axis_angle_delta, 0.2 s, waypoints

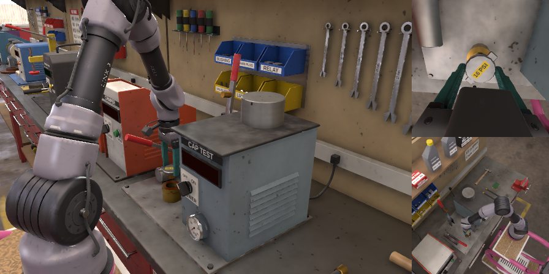R 630 187 1029, 0 0 -100, -1 -100 0, 58. Camera 123 -709 1542, 55 75 -37, 81 -59 -1

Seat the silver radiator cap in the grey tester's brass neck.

position: -0.1 0.1 -2.8; rotation: 0.60 -0.80 -0.05 0.2; gripper: 4.9
